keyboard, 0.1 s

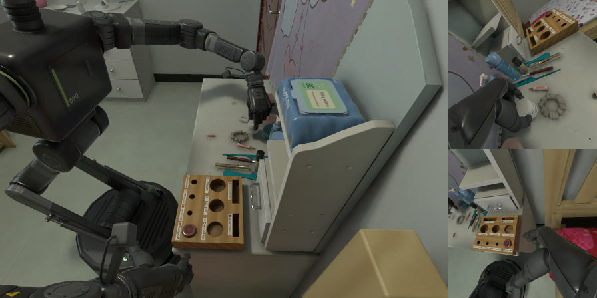R -127 474 189, -27 62 74, 87 49 -10, 96, tips 15 -12 123, 21 106 124, 4 106 125, -13 107 122, -28 104 102. L 112 570 709, 0 100 0, -23 0 97, 22, tips 15 -20 124, 15 -71 126, 7 -44 69, -9 -40 61, -21 -40 54. Base. Camera 639, 0 71 71, 100 0 0

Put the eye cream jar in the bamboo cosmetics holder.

L> a7 r8 s17 x15 little 0 0 -1
